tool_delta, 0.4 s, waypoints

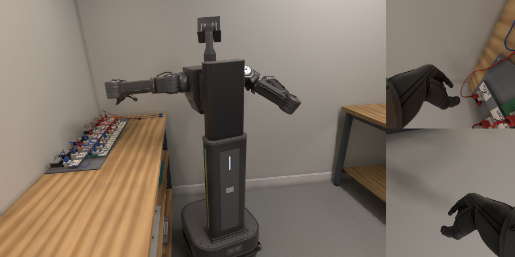R 456 388 1686, 33 68 66, -83 -12 54, 17, tips 13 19 104, 13 60 105, 5 36 62, -8 34 55, -18 33 50. L -567 374 1592, -71 71 2, 20 23 -95, 13, tips 13 -21 105, 13 -58 105, 6 -36 62, -8 -33 56, -18 -33 50. Base. Camera 526, -2 36 93, 100 6 0

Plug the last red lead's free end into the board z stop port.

R500500500500500500499t500500500i500500500m500500500r500500500l501500499 L542516457498523515501t500500500i500500500m500500500r500500500l500499499 B500500500
